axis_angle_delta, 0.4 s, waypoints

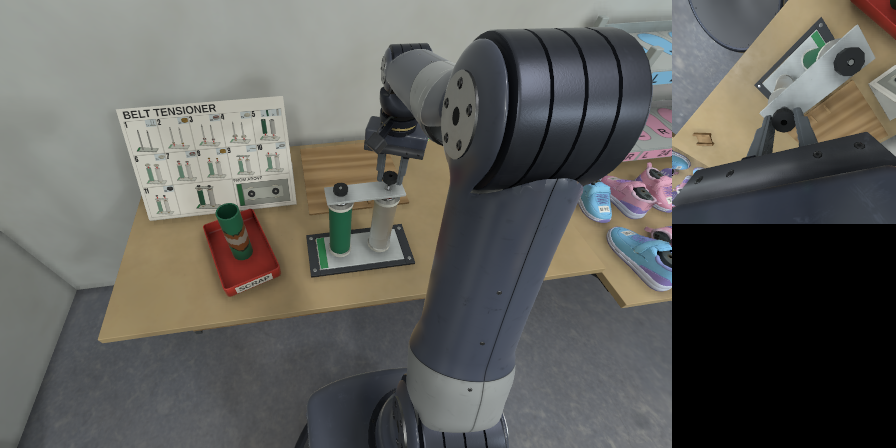R 503 -40 260, -1 -1 -100, 42 91 -1, 30. Base. Head -8 51. Camera 16 143 729, 62 -9 -78, -14 -99 0

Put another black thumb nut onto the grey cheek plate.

position: 0.0 0.0 -0.5; gripper: 2.0
base: 0.0 0.0 0.0
head: -0.1 -0.1
